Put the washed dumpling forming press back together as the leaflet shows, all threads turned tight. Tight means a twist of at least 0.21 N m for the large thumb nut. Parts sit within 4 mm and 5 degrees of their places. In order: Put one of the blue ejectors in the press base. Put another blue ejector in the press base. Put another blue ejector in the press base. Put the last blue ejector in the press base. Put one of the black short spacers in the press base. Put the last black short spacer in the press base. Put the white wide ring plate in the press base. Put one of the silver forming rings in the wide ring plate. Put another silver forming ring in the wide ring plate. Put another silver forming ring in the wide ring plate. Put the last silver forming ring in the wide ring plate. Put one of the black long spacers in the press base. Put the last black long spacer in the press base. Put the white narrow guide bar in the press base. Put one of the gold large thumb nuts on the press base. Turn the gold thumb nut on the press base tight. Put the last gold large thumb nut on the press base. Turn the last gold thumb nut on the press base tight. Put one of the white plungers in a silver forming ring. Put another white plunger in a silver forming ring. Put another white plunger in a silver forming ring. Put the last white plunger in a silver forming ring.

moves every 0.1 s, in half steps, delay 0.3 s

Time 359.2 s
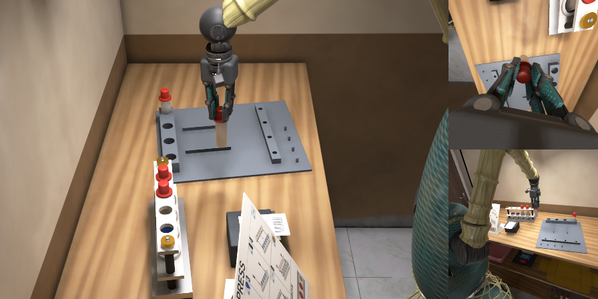C536 R494705573500600501403500525023e597585576

R452466406498482501500e470512467
R452466406498482501500e469514466
R452466406500482500500e467516463
R452466406500482500500
R452466406498480501500
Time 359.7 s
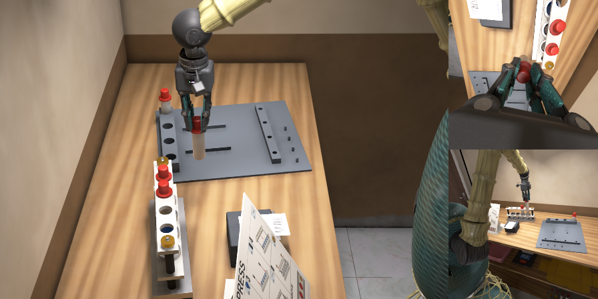C536 R481696550500600500401500510022e589588565

R452468406498480501500
R455476411498482501500
R465508431500488500500e463528471
R479538458500492500500
R491542484
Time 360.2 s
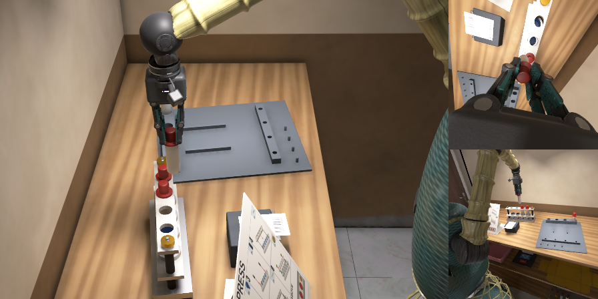C536 R468687525500600500400500492022e579594553

R498526497
R502512499
R502506499
R501504502
hold
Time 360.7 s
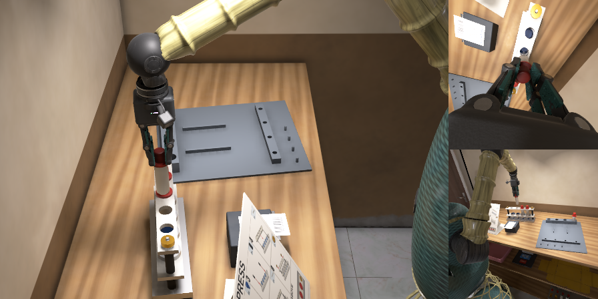C536 R465695519500600500401500489022e574598550

hold
hold
R502520489499500498500
R503540480496500498500
R501544484
